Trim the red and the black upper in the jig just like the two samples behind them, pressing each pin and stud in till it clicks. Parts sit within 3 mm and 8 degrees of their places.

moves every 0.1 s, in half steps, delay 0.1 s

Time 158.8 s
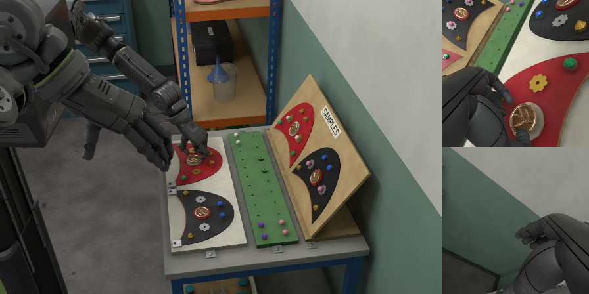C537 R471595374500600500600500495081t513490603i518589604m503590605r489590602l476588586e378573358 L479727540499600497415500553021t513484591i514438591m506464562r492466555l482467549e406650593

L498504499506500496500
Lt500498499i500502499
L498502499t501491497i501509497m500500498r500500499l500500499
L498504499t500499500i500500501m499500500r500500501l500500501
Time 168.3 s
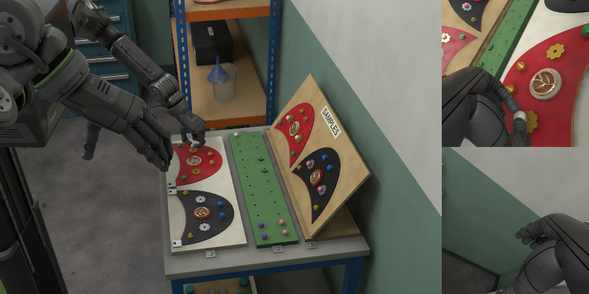C537 R471595374500600500600500495081t513490603i518589604m503590605r489590602l476588586e378573358 L478727553500600500411500546003t515474590i515452592m505464558r492466551l482466546e405642598

Lt501487494i503513492m500500498r500500498l500500498
L500504500m500500497
L497504501r500500498
L497506501m500500498r500499498l500499499
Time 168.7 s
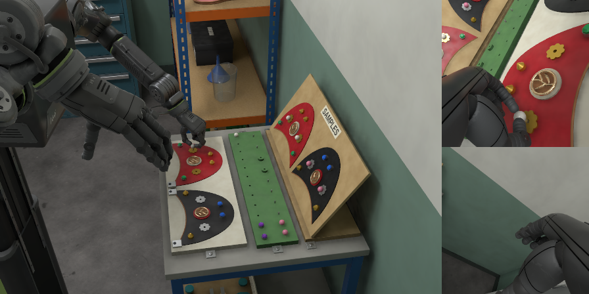C537 R471595374500600500600500495081t513490603i518589604m503590605r489590602l476588586e378573358 L478727553500600500411500546003t514474590i515452592m505463555r492466549l482466544e405642597

Lm500499498l500499499
L497508501
L499508502
L499508502r499499499l500500499
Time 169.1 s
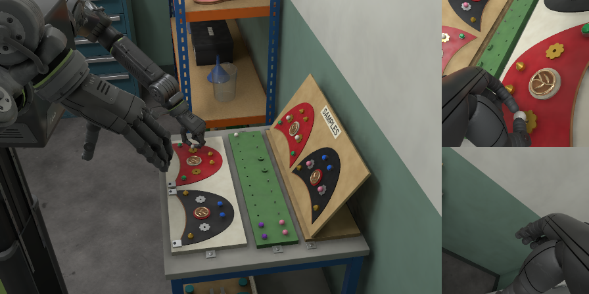C537 R471595374500600500600500495081t513490603i518589604m503590605r489590602l476588586e378573358 L478727553500600500411500546004t515474590i515452592m505462553r492465548l482465543e405643597

hold
hold
hold
hold
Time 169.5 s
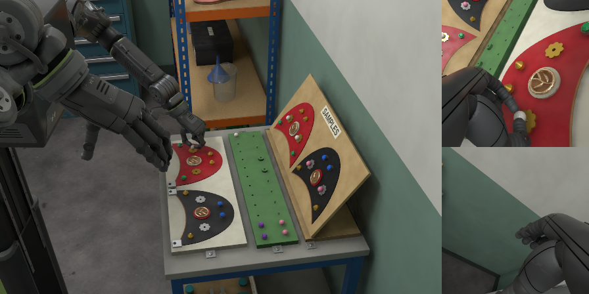C537 R471595374500600500600500495081t513490603i518589604m503590605r489590602l476588586e378573358 L478727553500600500411500546004t515474590i515452592m505462553r491464547l482465543e405643597

hold
L499502502t500493497i501507496
L499500502t500500501i500501500
Lt500501500i500499500
Lt500502500i500498500
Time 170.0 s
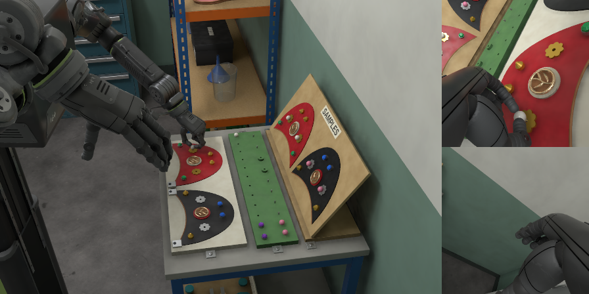C537 R471595374500600500600500495081t513490603i518589604m503590605r489590602l476588586e378573358 L478727553500600500411500546004t515474591i515452592m505462553r491464547l482465543e405643597

Lt500503500i500497500
L498498499t500503500i500496500
Lt499508500i498490500m500501504r500500501l500501501
L498496499t499506500i498490500m500500505r500502505l500502504
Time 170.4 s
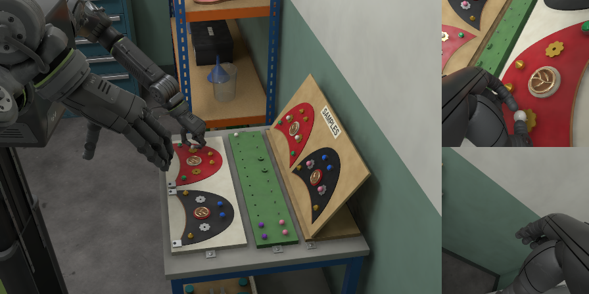C537 R471595374500600500600500495081t513490603i518589604m503590605r489590602l476588586e378573358 L478728553500600500411500546009t514478590i515448592m505462553r491464547l482465543e404643597

L498488499t500503500i499493500m500500505r500501504l500501503
L502478501m500500505r500502504l501501505
L510468507m500501504r500502503
L526464515l501501503
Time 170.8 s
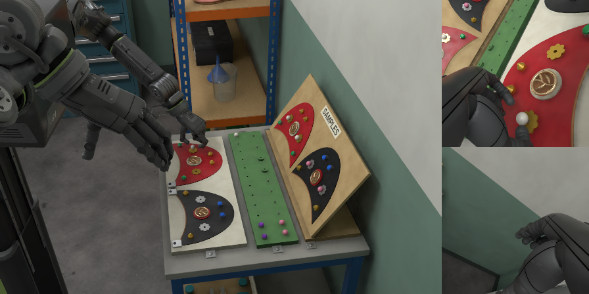C537 R471595374500600500600500495081t513490603i518589604m503590605r489590602l476588586e378573358 L478725553500600500411500546018t514482590i514440592m505463560r491466552l482467547e405641598

L554470531m500500502r500500502
L580482546l500500501
L603492557
L613496564r500499501e562530479
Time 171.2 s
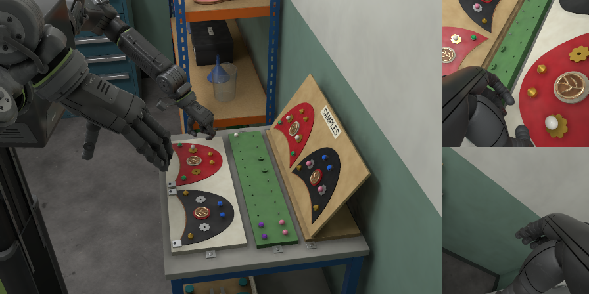C537 R471595374500600500600500495081t513490603i518589604m503590605r489590602l476588586e378573358 L490721560500600500411500546018t514482590i514439592m505463563r491467555l482467550e413638599

L612502562
L602508556
L575520541
L549530526
